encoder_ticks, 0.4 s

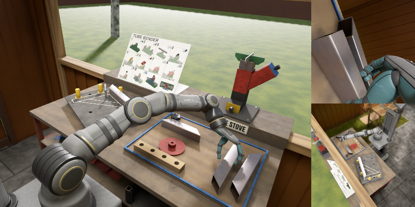R joints 2 70 -42 41 -15 81 65, 520 -300 52, -46 -16 -88, 0 -98 18, 50, tips 13 8 104, 18 71 105, 4 71 105. Torso joints 459. Base. Camera -133 -422 604, 72 50 -48, 59 -81 4
2075,2850,1573,2518,1880,2967,2785,50,13,8,104,18,71,105,4,71,105,459,0,0,2048

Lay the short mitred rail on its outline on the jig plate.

2057,2838,1571,2586,1877,2923,2804,51,13,8,104,18,71,105,4,71,105,459,0,0,2048
